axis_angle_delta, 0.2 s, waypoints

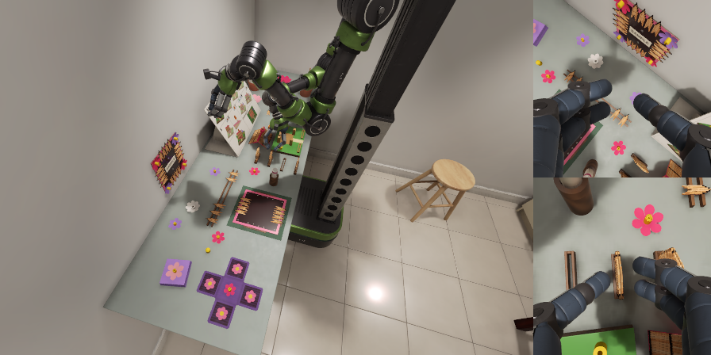R 302 196 105, 11 50 -86, 99 0 13, 20, tips 0 -19 145, 12 18 146, -12 18 146. L 482 400 420, 43 30 -85, 57 -82 0, 20, tips 0 19 145, 12 -18 147, -12 -18 147. Base. Camera 143 1017 935, 13 -60 -79, -96 -27 5

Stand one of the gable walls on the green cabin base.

right position: 0.0 0.7 0.0; rotation: -0.29 0.72 0.63 0.1; gripper: 2.0; thumb: 0.0 0.0 0.0; index: 0.0 0.0 0.0; middle: 0.0 0.0 0.0
left position: 0.0 0.0 0.0; gripper: 2.0; thumb: 0.0 0.0 0.0; index: 0.0 0.0 0.0; middle: 0.0 0.0 0.0
